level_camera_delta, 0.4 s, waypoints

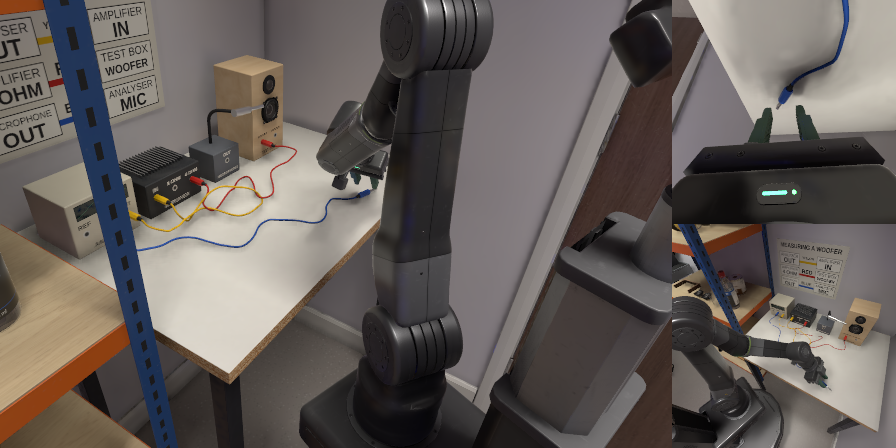R 110 527 959, 23 82 53, -92 0 40, 34. Camera 573, 4 56 83, 100 -7 0

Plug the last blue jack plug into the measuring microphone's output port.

R498530506500503501500
